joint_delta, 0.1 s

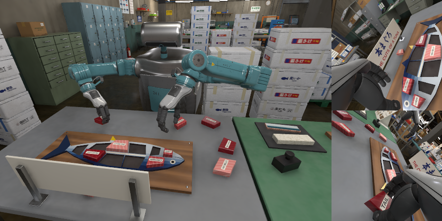R joints 105 55 -78 111 99 -64 -8, 522 -158 87, -1 0 -100, 43 90 -1, 40, tips 16 16 124, 21 72 125, 4 71 126. L joints 120 52 -81 107 82 -76 37, 581 199 172, 1 0 -100, -94 34 -1, 45, tips 15 -16 124, 21 -77 126, 4 -77 126. Torso joints 152. Base. Camera 1042 372 492, -81 -33 -48, -37 93 -2

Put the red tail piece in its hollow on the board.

R518494480524376505726484t500507499i500498500m500497499 Lt500500500i500500500m500500500 B500500500
